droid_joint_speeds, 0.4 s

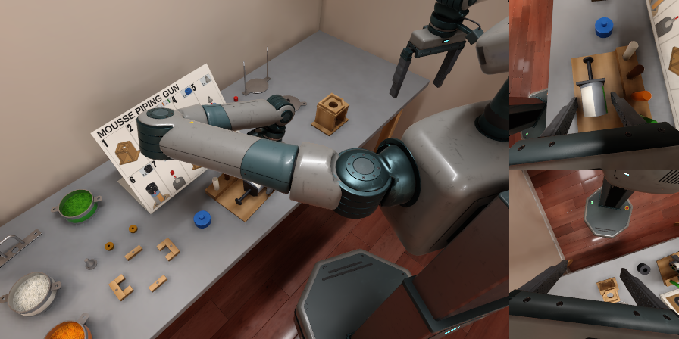R joints 106 31 -70 134 -60 99 -71, 361 -109 298, 0 0 -100, 0 100 0, 128. L joints 92 57 -113 135 84 -95 22, 367 355 30, -21 31 -93, 83 55 0, 80. Torso joints 695. Base. Camera -221 516 888, 59 -15 -79, -29 -96 -3

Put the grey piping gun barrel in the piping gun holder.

[0.00, 0.00, 0.00, 0.00, 0.00, 0.00, 0.00, 0.00, 0.00, 0.00, 0.00, 0.01, -0.02, 0.00, 0.02, 0.67, 0.000, 0.000, 0.000, 0.000]
